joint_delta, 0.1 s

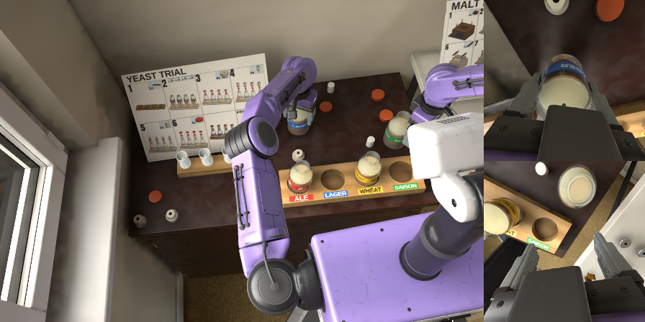R joints 148 29 20 119 -35 -55 23, 441 -220 171, 0 1 -100, 55 -84 -1, 86. L joints 102 2 43 53 -27 -75 22, 621 71 89, 0 0 -100, -58 -82 0, 68. Torso joints 745. Base. Camera -92 247 1193, 47 2 -88, -17 -98 -11

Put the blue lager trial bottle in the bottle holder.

R501500500501499501500500 L504502499507499502502490 B500500500
